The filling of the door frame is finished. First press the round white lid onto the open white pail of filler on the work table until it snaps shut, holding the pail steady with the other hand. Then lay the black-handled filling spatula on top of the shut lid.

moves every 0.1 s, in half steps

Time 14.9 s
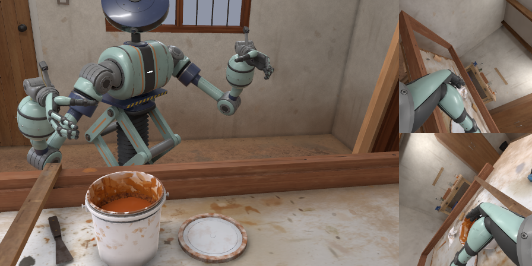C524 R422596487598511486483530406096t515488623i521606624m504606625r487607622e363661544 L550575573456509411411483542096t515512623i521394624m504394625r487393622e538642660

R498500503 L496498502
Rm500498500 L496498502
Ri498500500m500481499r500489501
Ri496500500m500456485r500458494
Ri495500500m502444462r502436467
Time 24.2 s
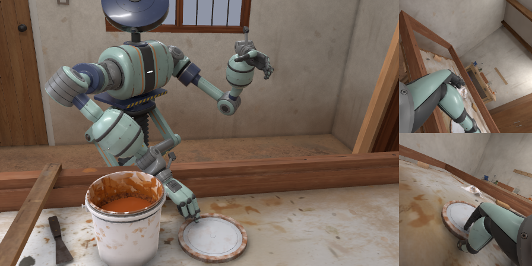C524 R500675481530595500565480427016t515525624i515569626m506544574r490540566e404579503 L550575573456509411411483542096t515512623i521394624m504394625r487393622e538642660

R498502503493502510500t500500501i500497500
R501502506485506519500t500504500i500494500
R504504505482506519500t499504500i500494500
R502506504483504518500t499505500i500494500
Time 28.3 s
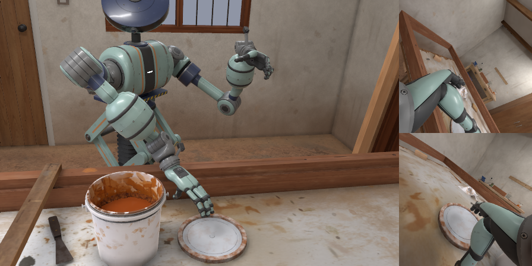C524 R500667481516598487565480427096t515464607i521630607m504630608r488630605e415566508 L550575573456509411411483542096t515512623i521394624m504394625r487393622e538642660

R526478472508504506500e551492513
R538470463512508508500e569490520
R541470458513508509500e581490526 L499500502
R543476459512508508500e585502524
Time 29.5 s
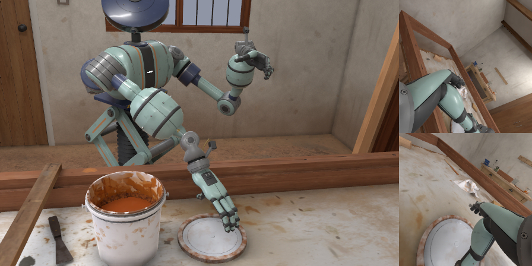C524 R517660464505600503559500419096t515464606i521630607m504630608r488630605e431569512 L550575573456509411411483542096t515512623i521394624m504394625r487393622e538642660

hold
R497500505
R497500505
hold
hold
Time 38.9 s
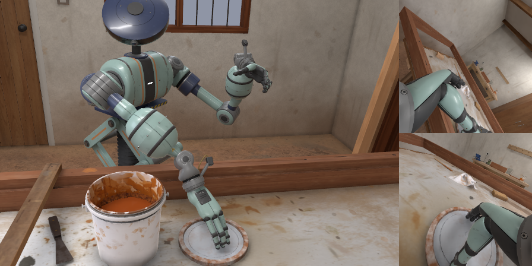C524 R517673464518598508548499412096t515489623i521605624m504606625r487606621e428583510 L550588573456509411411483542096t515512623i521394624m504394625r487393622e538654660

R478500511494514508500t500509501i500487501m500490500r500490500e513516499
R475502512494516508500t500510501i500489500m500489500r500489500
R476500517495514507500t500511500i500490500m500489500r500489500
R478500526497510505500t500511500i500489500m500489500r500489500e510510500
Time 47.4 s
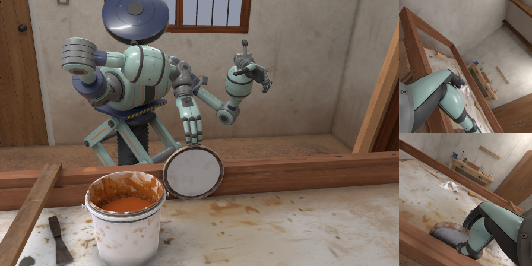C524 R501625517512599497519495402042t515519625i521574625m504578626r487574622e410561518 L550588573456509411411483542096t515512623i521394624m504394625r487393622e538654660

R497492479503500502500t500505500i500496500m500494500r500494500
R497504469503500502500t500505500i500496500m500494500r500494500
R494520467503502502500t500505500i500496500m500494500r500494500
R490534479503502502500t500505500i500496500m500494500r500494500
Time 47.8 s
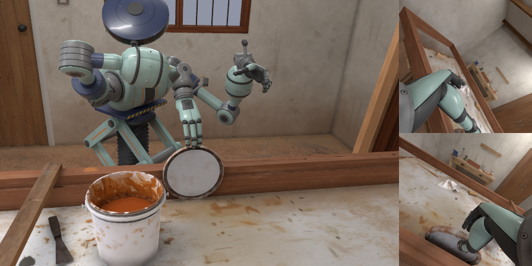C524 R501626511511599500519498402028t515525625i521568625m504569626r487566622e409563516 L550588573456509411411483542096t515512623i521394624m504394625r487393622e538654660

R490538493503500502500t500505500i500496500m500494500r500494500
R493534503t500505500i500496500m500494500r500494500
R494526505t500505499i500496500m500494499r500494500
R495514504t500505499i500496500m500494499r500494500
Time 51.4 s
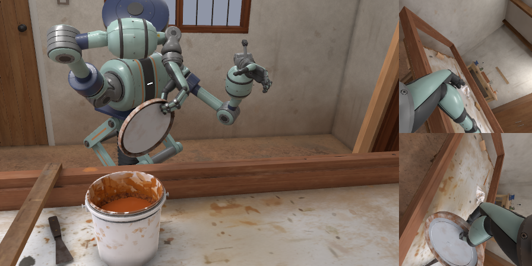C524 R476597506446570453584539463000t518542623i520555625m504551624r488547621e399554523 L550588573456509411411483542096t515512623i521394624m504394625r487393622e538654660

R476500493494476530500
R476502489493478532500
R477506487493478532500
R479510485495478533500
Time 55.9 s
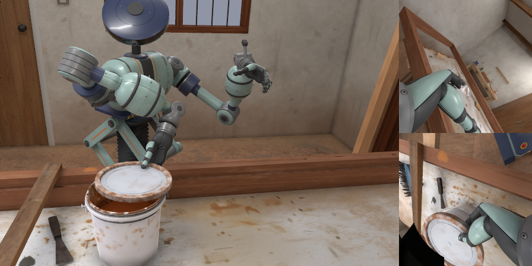C524 R465632478484506401476597509000t518539624i521555626m504552624r488549621e410567514 L550588573456509411411483542096t515512623i521394624m504394625r487393622e538654660

Rt499500500i500501500m500501500r500502500
Rt499498499i500503500m500503500r500504500
Rt498493499i500507499m500508500r500509500
Rt497488500i500510500m500512501r500514501
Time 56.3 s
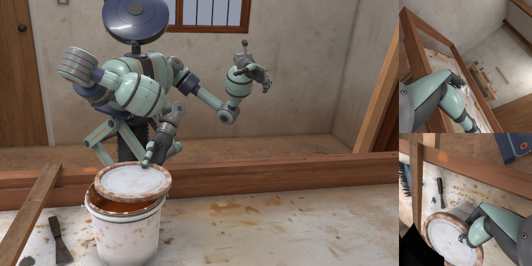C524 R465632478484506401476597509003t518538624i521557625m504554624r488551621e410567514 L550588573456509411411483542096t515512623i521394624m504394625r487393622e538654660

Rt498486500i500511500m500513501r500516501
Rt499491501m500510501r500513500
Rr500507500
Rm500502500
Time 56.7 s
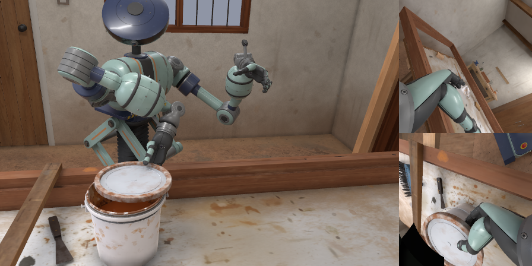C524 R465632478484506401476597509030t515524624i521569625m504569626r488569621e410567514 L550588573456509411411483542096t515512623i521394624m504394625r487393622e538654660

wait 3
R498498503
R499498504
R500500507
R501500513
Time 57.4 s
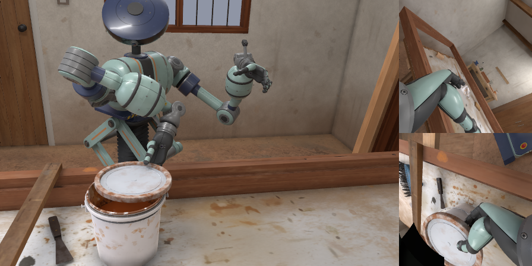C524 R465632479484506401476597509030t515524625i521569625m504569625r488570622e411567514 L550588573456509411411483542096t515512623i521394624m504394625r487393622e538654660

R502500518
R506500526499502497500
R508502534497504493500
R512502540493506488500
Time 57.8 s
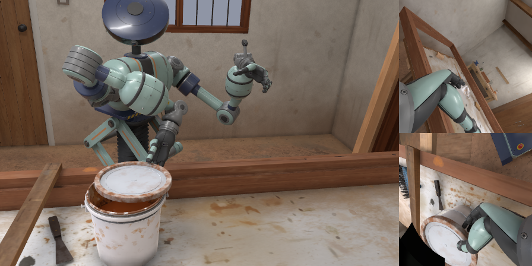C524 R467633484483505402478597509030t515524625i521569625m504569625r488570622e414566515 L550588573456509411411483542096t515512623i521394624m504394625r487393622e538654660

R512496540492508483500
R510482528490510479500
R508470517490512476500
R502472504490510479500
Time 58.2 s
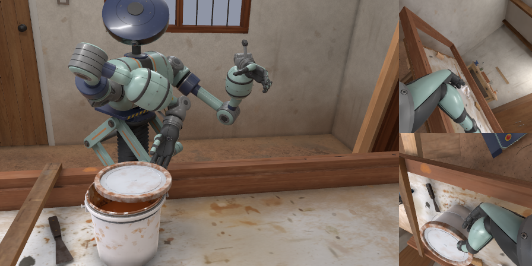C524 R470630490476501403493600503031t515524625i521569625m504569625r488570622e417564517 L550588573456509411411483542096t515512623i521394624m504394625r487393622e538654660

R498482499492508483500
R497492498e512512493
hold
hold
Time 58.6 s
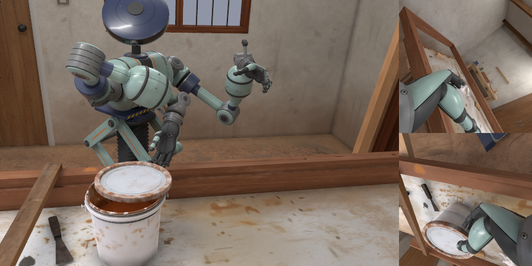C524 R470627490473500404500600500031t515524625i521569625m504569625r488570622e416564516 L550588573456509411411483542096t515512623i521394624m504394625r487393622e538654660

hold
R489496498500498500500
R484496492500494500500
R483496486
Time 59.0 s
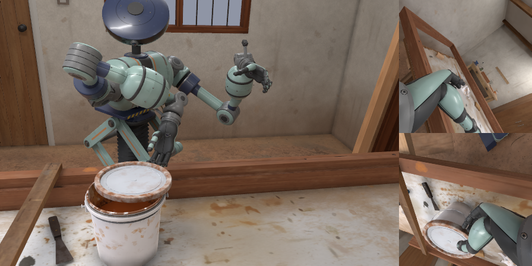C524 R468627489475500403500600500031t515524625i521569625m504569625r488570622e413564516 L550588573456509411411483542096t515512623i521394624m504394625r487393622e538654660

R487496484
R491498482
R492498480
R490498479
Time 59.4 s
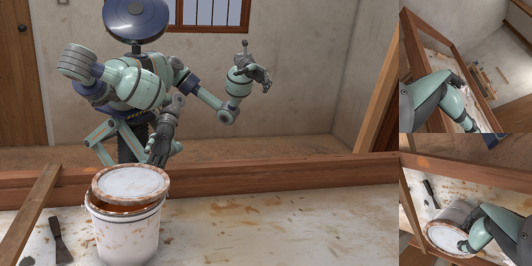C524 R466627484476500403500600500030t515524625i521569625m504569625r488570622e410565515 L550588573456509411411483542096t515512623i521394624m504394625r487393622e538654660

R490498479
R490498479
R491498482
R492498490
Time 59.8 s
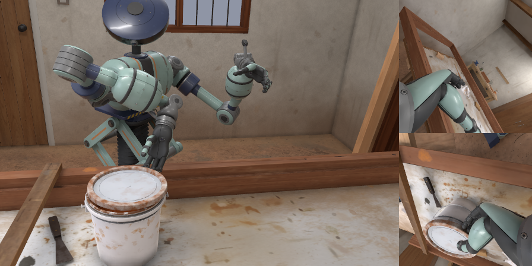C524 R465627480476500403500600500030t515524625i521569625m504569625r488570622e407566514 L550588573456509411411483542096t515512623i521394624m504394625r487393622e538654660

hold
hold
hold
R497500498
R496500492
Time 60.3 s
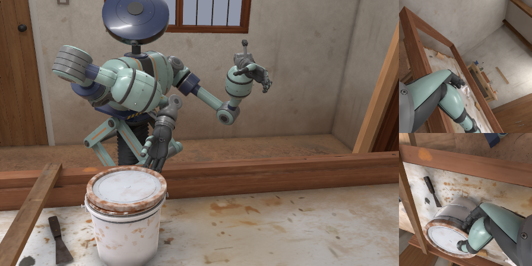C524 R465627479476500403500600500030t515524625i521569625m504569625r488570622e406566514 L550588573456509411411483542096t515512623i521394624m504394625r487393622e538654660

R494500491
R496500492
R496500495
R495500497
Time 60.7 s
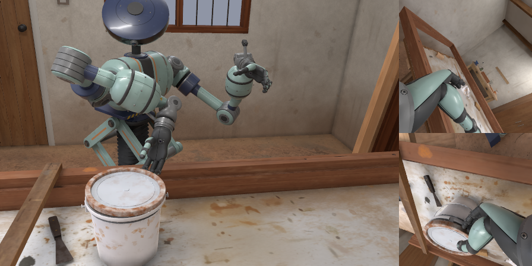C524 R464627477476500403500600500030t515524625i521569625m504569625r488570622e406566513 L550588573456509411411483542096t515512623i521394624m504394625r487393622e538654660

R496500499
hold
R500498507
R499498512
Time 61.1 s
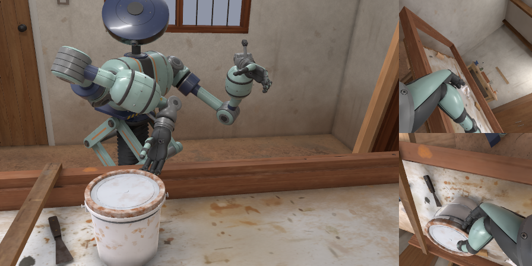C524 R464628477476500403500600500030t515524625i521569625m504569625r488570622e406566513 L550588573456509411411483542096t515512623i521394624m504394625r487393622e538654660

R500498510
hold
R496498502
hold
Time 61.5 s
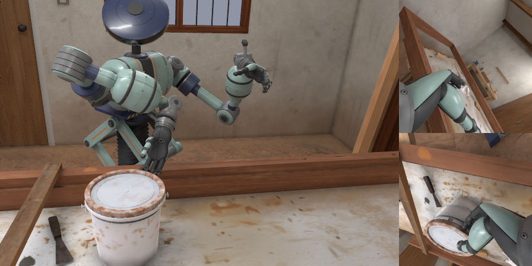C524 R465628478476500403500600500030t515524625i521569625m504569625r488570622e406566514 L550588573456509411411483542096t515512623i521394624m504394625r487393622e538654660

R498496503t500499500i500501500m500502500r500501500
R502494511500506493500t500496500i500505500m500505500r500505500
R509490518503512485500t500492500i500508500m500508500r500508500
R513486523503518478500t500490500i500510500m500510500r500511500
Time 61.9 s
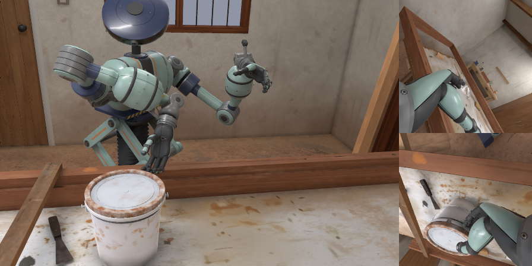C524 R466626481470503405507600501041t515519625i521575625m504575625r488576622e407566514 L550588573456509411411483542096t515512623i521394624m504394625r487393622e538654660

R513482521504522473500t500489500i500511500m500511500r500511500 L496500499
R511482515503526471500t500488500i500511500m500511500r500511500 L480508486499504497500
R509482508503526471500t500488500i500512500m500511500r500511500 L461516471501508496500
R505482503503526471500t500488500i500511500m500511500r500511500e519510496 L448524460502510494500
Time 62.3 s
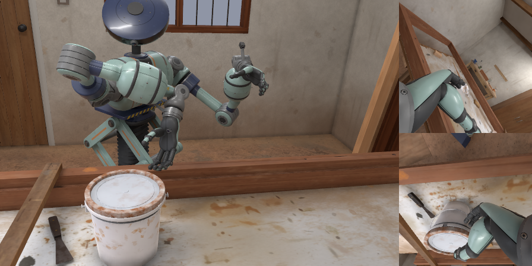C524 R468623484455513412528596500069t515505625i521589625m504589626r487590622e409565515 L545590569453511412412485545096t515512623i521394624m504394625r487393622e536656658

R504480498503526471500t500488500i500511500m500512500r500511500 L444528454502512494500e488514489
R503482495502526472500t500489499i500511500m500512500r500511500 L444528454500512493500e496508499
R503482495500526471500t500489498i500511499m500511500r500511500 L444528454500512493500e493508493
R500482493500526471500m500508500 L443528456502512494500e489508488
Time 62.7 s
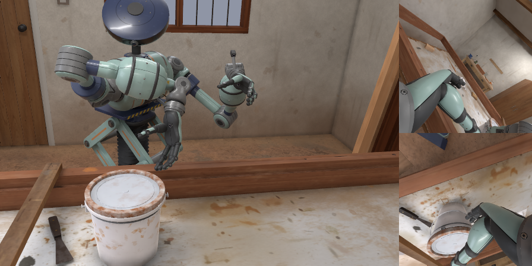C524 R469620483442525422547588494096t515491624i521604625m504603626r487604622e407566514 L534597559446514417416489553096t515512623i521394624m504394625r487393622e535658656

R499482487500528471500r500505500 L442530453502512494500e497500493
R497484486500528471500 L442528453500512493500e502494497
R497484486500526471500 L446530456502510494500e507490497
R498482484500526471500 L443528456502512494500e499494487
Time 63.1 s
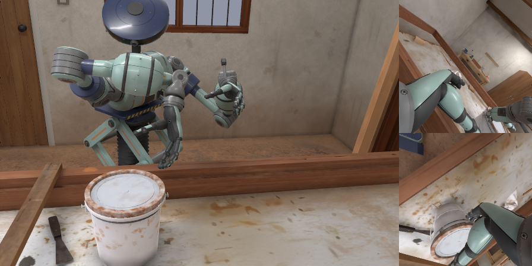C524 R469617480435538435562576483096t515488623i521606624m504606626r487607622e405566513 L522604549440517422420492559096t515512623i521394624m504394625r487393622e535657655

R496486485502526472500 L443530456502512494500e498492484
R495486482500528471500 L441530452500512493500e500488483
R494488481500528471500 L442528453500510493500e506480485
R494488481499526473500 L444528454502510494500e511472483
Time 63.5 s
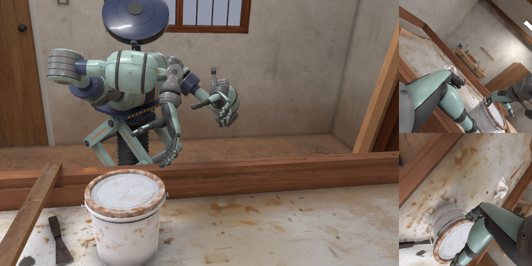C524 R469616477432553449572563469096t515488623i521606624m504606626r487607622e401567513 L510610539435521427425496566096t515512623i521394624m504394625r487393622e535654652

R491490482500526471500 L444530454502512494500e512468482
R491490482500528471500 L444530454502512494500e499478473
R490492479501528474500 L443528456500510493500e486492464
R490492479501528474500 L441528455500510493500
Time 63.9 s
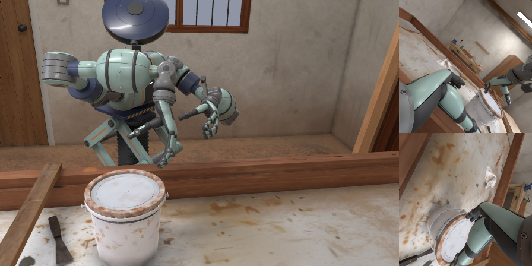C524 R467615473435566463575548454096t515488623i521606624m504606626r487607622e398570512 L498617529430524433431499572096t515512623i521394624m504394625r487393622e535650646

R489494478500528471500 L442530453502510494500
R487496477500528471500 L442530453502510494500
R486498478499526473500 L441530455502510494500
R486498478501526474500 L441530455502510494500
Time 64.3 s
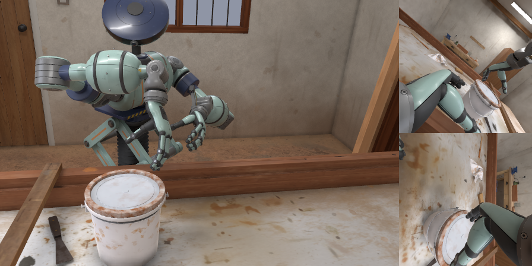C524 R466615468442578474573535441096t515488623i521606624m504606626r487607622e393572511 L487623520427528438436501577096t515512623i521394624m504394625r487393622e528651637

R486498478502528472500 L442528453500510493500e477486460
R485502475500528471500 L444530454500508493500e487470462
R484502474499528473500 L444530454502508494500e494456462
R483504476501528474500 L443530456501508496500e495448461
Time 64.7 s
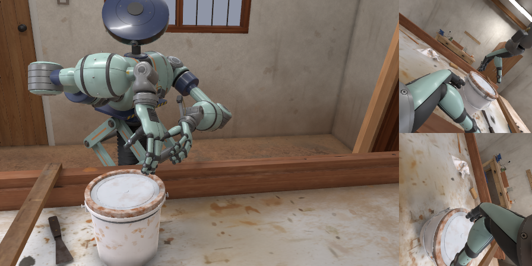C524 R464616463457589486563519425096t515488623i521606624m504606626r487607622e388576510 L474630508423532444442503581096t515512623i521394624m504394625r487393622e524646629

R483504476502528472500 L443530456501508496500e491446460
R483504476500528471500 L443532456501508496500e483444457
R483506476500528471500 L444532457501508496500e477446455
R483508476501528474500 L448532462502506497500e475448459
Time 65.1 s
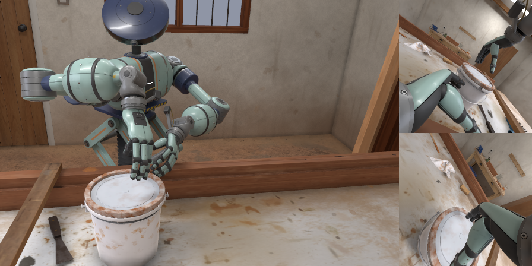C524 R462617458472596494551509415096t515488623i521606624m504606626r487607622e382581509 L464636500421534449447505585096t515512623i521394624m504394625r487393622e521636620

R483512476501528474500 L455530467501504498500e473452462
R483512476501526474500 L464520475501504498500
R481516478502526472500 L472516484
R483518479502526472500 L482508495
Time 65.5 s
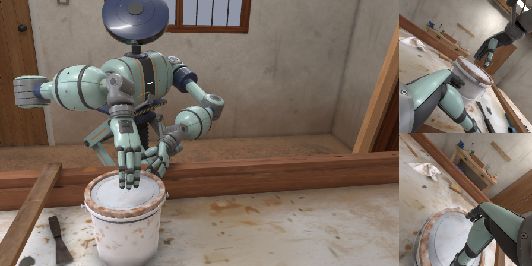C524 R459621452493600499532501405096t515488623i521606624m504606626r487607622e377586509 L456642493420535451449504586096t515512623i521394624m504394625r487393622e515630613

R485520480501526477500
R487520484501520481500
R490516490502514487500
R493508495
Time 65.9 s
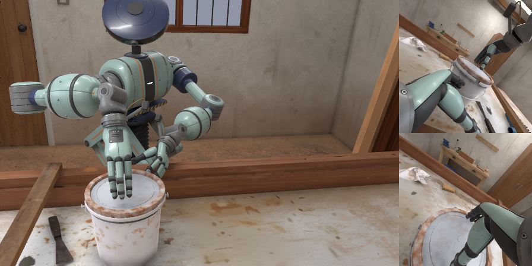C524 R458625449505600501519500402096t515488623i521606624m504606626r487607622e373591509 L456642493420535451449504586096t515512623i521394624m504394625r487393622e514631613

R496500499499502497500
hold
hold
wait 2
L494502505
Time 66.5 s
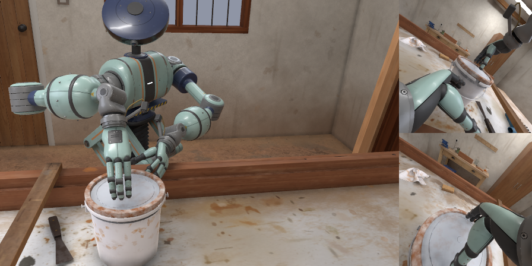C524 R458625449506600500519499402096t515488623i521606624m504606626r487607622e373592509 L456642493420535451449504586096t515512623i521394624m504394625r487393622e514631613

L491500506
L491500506
L493500507
hold
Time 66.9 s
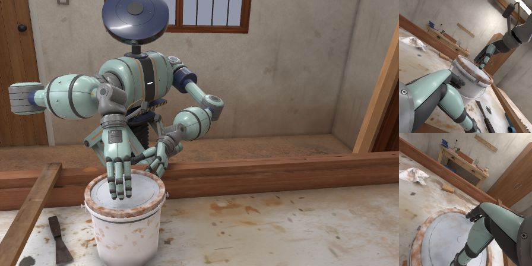C524 R458625449506600500519499402096t515488623i521606624m504606626r487607622e373592509 L456642493420535451449504586096t515512623i521394624m504394625r487393622e514631613

hold
hold
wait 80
R496502502 L495500497
R496504502 L495500487
